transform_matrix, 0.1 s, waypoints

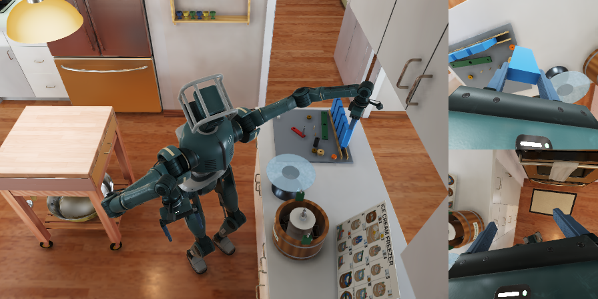R 390 -380 372, 42 0 -91, -32 -94 -15, 110. L 416 614 344, 0 0 -100, 31 -95 0, 54. Base. Camera 985 -680 1507, -53 43 -73, 64 77 0
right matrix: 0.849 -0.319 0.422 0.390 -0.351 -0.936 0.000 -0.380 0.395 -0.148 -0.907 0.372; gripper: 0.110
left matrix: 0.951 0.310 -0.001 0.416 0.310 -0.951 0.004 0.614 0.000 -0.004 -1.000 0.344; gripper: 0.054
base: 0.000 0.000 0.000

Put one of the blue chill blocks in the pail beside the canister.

right matrix: 0.849 -0.319 0.422 0.389 -0.351 -0.936 0.000 -0.380 0.395 -0.148 -0.906 0.372
left matrix: 0.949 0.314 -0.002 0.416 0.314 -0.949 0.004 0.613 -0.001 -0.004 -1.000 0.345; gripper: 0.047
base: 0.000 0.000 -0.003
